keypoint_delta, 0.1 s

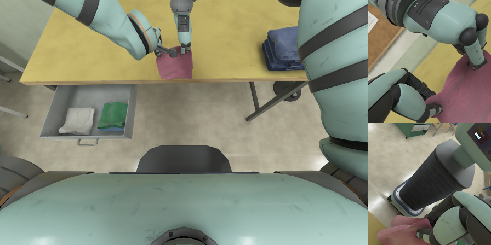R 4 349 393, 0 98 21, 0 21 -98, 0, tips 14 25 104, 17 36 103, 3 37 105. L -93 348 393, -1 98 21, -1 21 -98, 0, tips 14 -29 104, 18 -39 105, 4 -36 104. Base. Head 0 63. Camera 1321, 0 95 31, 100 0 0

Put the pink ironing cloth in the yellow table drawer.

R496498497502499501502499501t503530486i497481488m502490493 L497498497500500500500500500t503468483i495523486m501509494 B500522500 E500499
